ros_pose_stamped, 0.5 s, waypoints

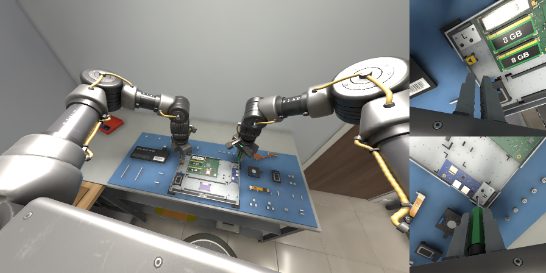R 534 -59 125, 0 0 -100, 62 79 0, 16. L 481 229 98, -8 6 -99, -62 -79 0, 9. Base. Head 14 48. Camera 127 20 691, 65 16 -74, 24 -97 0
right_pose: {position: {x: 0.5342, y: -0.0595, z: 0.1254}, orientation: {x: -0.326, y: -0.945, z: 0.002, w: 0.000}}
right_gripper: {position: 0.0156}
left_pose: {position: {x: 0.4814, y: 0.2287, z: 0.0980}, orientation: {x: -0.944, y: 0.327, z: 0.049, w: 0.017}}
left_gripper: {position: 0.0091}
base: {forward: 0.0000, left: 0.0000, turn_left: 0.000}
head: {pan: 0.243, tilt: 0.836}

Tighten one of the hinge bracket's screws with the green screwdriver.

right_pose: {position: {x: 0.5339, y: -0.0600, z: 0.1228}, orientation: {x: -0.240, y: -0.971, z: 0.001, w: 0.001}}
right_gripper: {position: 0.0000}
left_pose: {position: {x: 0.4814, y: 0.2280, z: 0.0983}, orientation: {x: -0.944, y: 0.327, z: 0.049, w: 0.017}}
left_gripper: {position: 0.0095}
head: {pan: 0.241, tilt: 0.836}
